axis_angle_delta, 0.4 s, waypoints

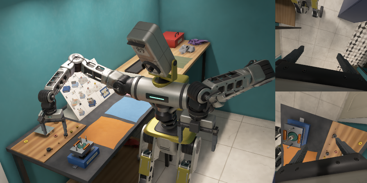R 352 -470 162, 1 0 -100, 49 -87 0, 94. L 364 270 335, 0 0 -100, 0 100 0, 110. Base. Camera 1119 473 970, -76 -44 -47, -46 88 -7

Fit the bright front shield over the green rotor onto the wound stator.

right position: -4.8 -9.5 -1.8; rotation: -0.01 0.01 1.00 26.5
left position: 0.0 0.0 0.0; rotation: 0.96 -0.29 -0.01 0.1
